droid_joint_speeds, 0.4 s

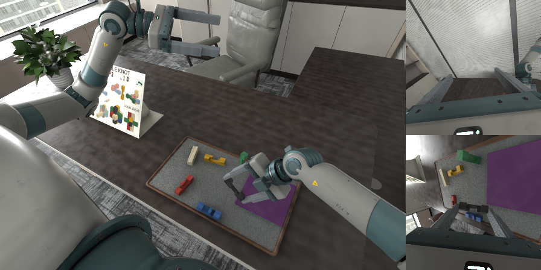R joints 51 54 -75 119 -94 56 65, 457 -128 98, -7 59 -80, -20 -80 -57, 87. L joints 53 31 -27 123 -111 62 -6, 624 26 506, 48 -85 -21, -87 -44 -21, 128. Torso joints 778. Base. Camera 98 -269 746, 57 40 -72, 51 -86 -8

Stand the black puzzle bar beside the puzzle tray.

[-0.32, -0.01, 0.16, 0.03, -0.26, -0.40, 1.49, 0.40, 0.00, 0.00, 0.00, 0.00, 0.00, 0.00, 0.00, 0.00, 0.000, 0.000, 0.000, 0.000]
